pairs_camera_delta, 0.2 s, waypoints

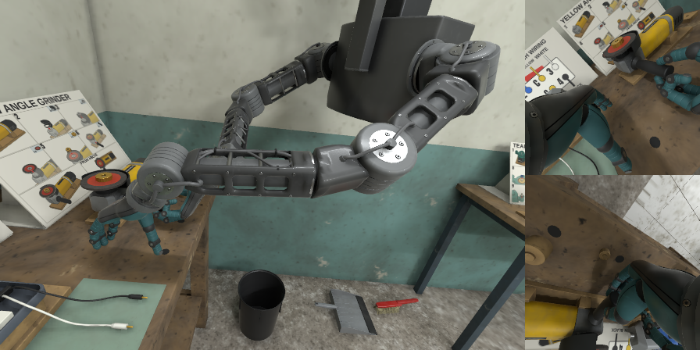R -277 73 642, -100 1 2, 1 100 7, 19, tips 14 28 124, 24 61 125, 6 63 125, -10 40 63. L -273 143 510, -10 90 42, 97 18 -17, 96, tips 15 12 123, 21 -106 124, 4 -106 125, -13 -107 122. Base. Camera 427, 10 -90 -43

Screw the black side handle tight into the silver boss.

R: rotation rx=-27.8 ry=+0.0 rz=+0.5 grip=-15 thumb thumb_x=+4 thumb_y=+25 thumb_z=-9 index index_x=-2 index_y=-12 index_z=-4 middle middle_x=+0 middle_y=-13 middle_z=-5 ring ring_x=+0 ring_y=+0 ring_z=-3 | L: position x=+1 y=+0 z=-1 rotation rx=-0.2 ry=+0.0 rz=+0.0 | base forward=+0 left=+0 turn_left=+0.0
